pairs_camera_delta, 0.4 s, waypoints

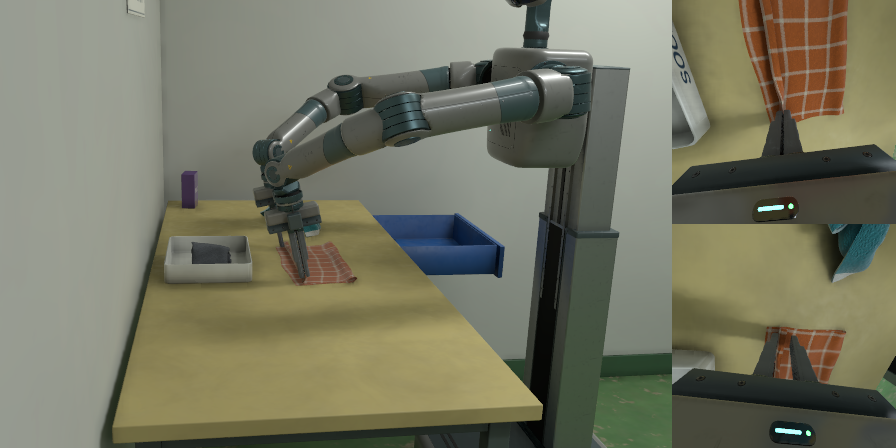R -138 48 2085, 18 94 27, 96 -22 15, 23. L -79 118 1808, 18 95 27, 96 -22 15, 2. Base. Camera 708, 4 -97 -24

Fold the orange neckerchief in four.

R: position x=-19 y=-35 z=-13 rotation rx=-0.7 ry=-4.6 rz=+3.8 grip=+11 | L: position x=-17 y=-36 z=-23 rotation rx=-0.2 ry=-0.1 rz=+0.3 grip=+32 | base forward=+0 left=+0 turn_left=+0.0
